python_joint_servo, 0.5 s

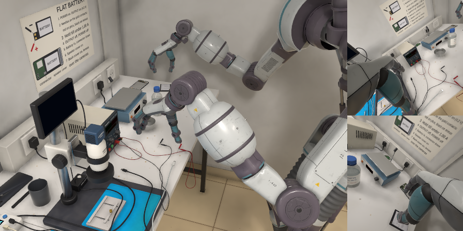R joints 14 35 48 100 45 -86 -18, 472 -757 144, 1 2 -100, 97 -24 1, 64, tips 22 16 153, 30 100 154, 6 101 154. L joints 53 12 -32 112 35 -94 8, 650 -63 226, -2 -6 -100, -75 66 -2, 119, tips 21 14 152, 30 -130 154, 6 -130 154. Torso joints 516. Base. Camera 842 832 872, -22 -82 -53, -97 26 0
right.servo_j([0.240, 0.620, 0.835, 1.747, 0.778, -1.505, -0.308])
right.gripper.move(0.064)
right.move_thumb(0.022, 0.016, 0.153)
right.move_index(0.030, 0.100, 0.154)
right.move_middle(0.006, 0.101, 0.154)
left.servo_j([0.927, 0.209, -0.567, 1.960, 0.618, -1.640, 0.143])
left.gripper.move(0.119)
left.move_thumb(0.021, 0.014, 0.152)
left.move_index(0.030, -0.130, 0.154)
left.move_middle(0.006, -0.130, 0.154)
torso.move(0.516)
base.move(0.000, 0.000, 0.000)

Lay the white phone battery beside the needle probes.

right.servo_j([0.198, 0.597, 0.868, 1.590, 0.779, -1.359, -0.437])
right.gripper.move(0.062)
right.move_index(0.030, 0.099, 0.154)
right.move_middle(0.006, 0.099, 0.154)
left.servo_j([0.926, 0.209, -0.567, 1.961, 0.618, -1.641, 0.143])
